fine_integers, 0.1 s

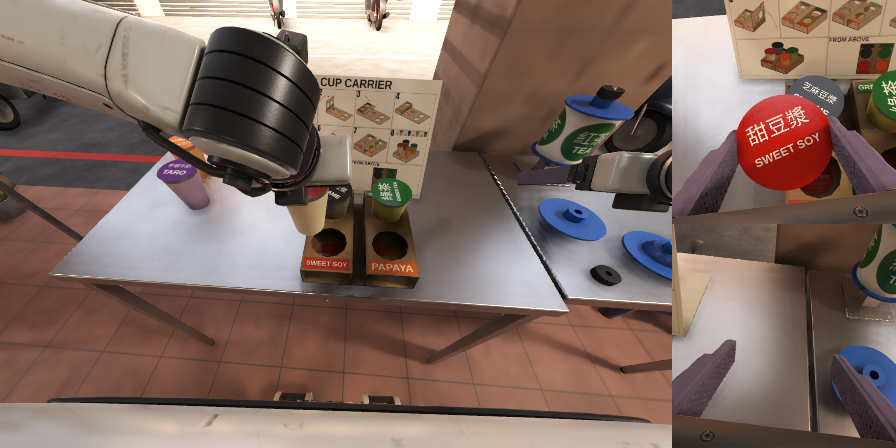R 496 -412 986, 74 -8 -67, -11 -99 0, 101. L 445 64 1011, 65 5 -75, 8 -100 0, 87. Base. Camera 147 2 1265, 64 2 -77, 3 -100 0
49582,-41177,98552,28221,-1599,12593,10084,44521,6423,101078,-29129,-1080,-10886,8696,0,0,0

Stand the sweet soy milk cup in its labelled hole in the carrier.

49568,-41165,98575,28229,-1591,12607,10084,43720,3317,99290,-29159,-1064,-10899,8311,10,-5,-1
